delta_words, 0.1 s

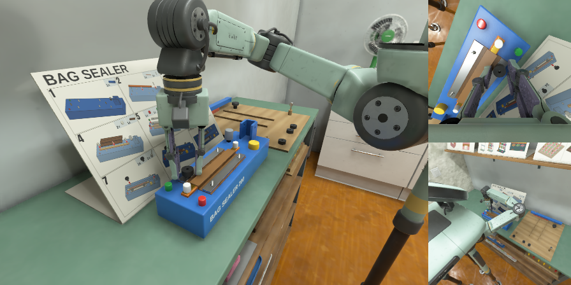R -53 233 365, -1 100 0, -100 -1 -6, 31. Base. Camera 323, 0 45 89, 100 0 0

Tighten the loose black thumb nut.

R right 0 ccw 31 B500500500
